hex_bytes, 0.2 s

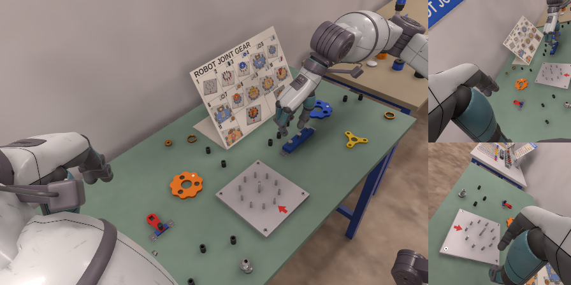R 169 634 688, 0 100 1, -89 0 -45, 19, tips 22 30 153, 22 86 154, 8 54 93. L -196 341 229, 0 100 0, 8 0 -100, 119, tips 21 14 152, 30 -130 154, 6 -130 154. Base. Camera 820, -7 70 71, 100 9 0

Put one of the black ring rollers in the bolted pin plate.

8919317EC800800800D55800800800800800800800800800800800800800800800000800800800800800800800800800800800800
